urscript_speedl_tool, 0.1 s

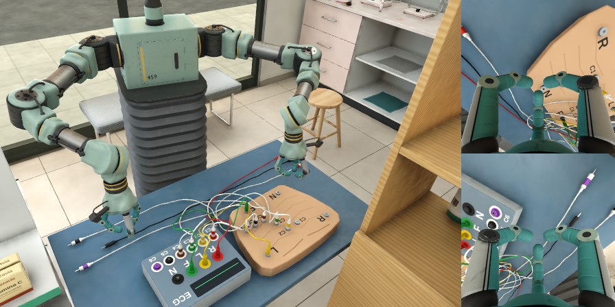R -268 804 666, 7 99 -16, -55 17 82, 20, tips 0 -18 133, 16 9 133, -16 9 133. L 252 814 948, 13 99 -6, 63 -12 -77, 20, tips 0 18 132, 15 -9 132, -15 -9 133. Base. Camera 929, 2 61 79, 100 -4 0

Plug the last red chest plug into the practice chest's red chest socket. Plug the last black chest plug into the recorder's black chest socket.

speedl(in_tool([0.054, 0.113, 0.026, -0.24, 0.45, -0.53]), a=5) # right
rq_move(219) # right
set_thumb([0.000, 0.000, 0.000]) # right
set_index([0.000, 0.000, 0.000]) # right
set_middle([0.000, 0.000, 0.000]) # right
speedl(in_tool([0.082, -0.087, 0.026, 0.19, 0.42, 0.53]), a=5) # left
rq_move(219) # left
set_thumb([0.000, 0.000, 0.000]) # left
set_index([0.000, 0.000, 0.000]) # left
set_middle([0.000, 0.000, 0.000]) # left
set_base([0.000, 0.000, 0.00])
